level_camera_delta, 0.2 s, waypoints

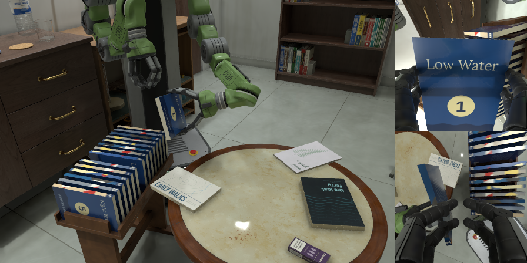R -182 388 1034, 14 95 -28, -92 23 31, 8, tips 18 -12 145, 18 12 145, -18 11 145, -18 -11 145. L -90 494 1038, -95 28 14, 22 92 -32, 126, tips 19 76 145, 18 -73 146, -18 -73 146, -18 76 145. Base. Camera 1150, -2 49 87, 100 4 0

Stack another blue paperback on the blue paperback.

R482525509506526499507t500497501i500504502m500505501r500495502 L535520491495501481491t500474506i500541505m500540506r500458507 B500500500
